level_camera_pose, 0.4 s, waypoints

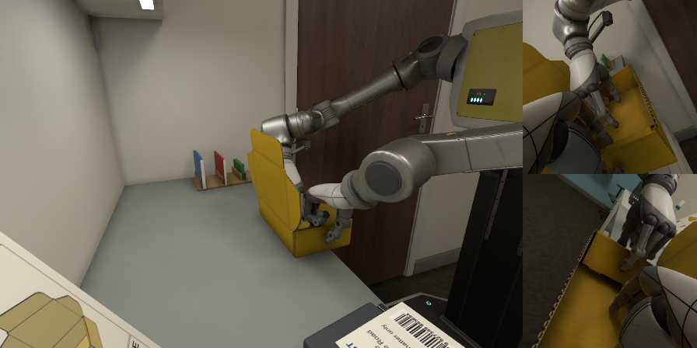R 71 325 609, 1 100 0, 14 -1 -99, 43, tips 12 9 133, 16 89 135, 7 47 78, -11 43 70. L 121 299 487, -11 98 17, 53 20 -82, 15, tips 16 -32 133, 16 -79 135, 7 -47 76, -11 -44 68. Base. Camera 343, -1 32 95, 100 2 0
R518581402501600500514499401043t500500500i500500500m500500500r500500500 L530575372489598517553520418015t500500500i500500500m500500500r500500500 B500500500

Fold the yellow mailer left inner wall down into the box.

R518584403501600500514500401042i500500501m500500499 L531577370486596524552528419008t500497499i501506499m500500499 B500500501
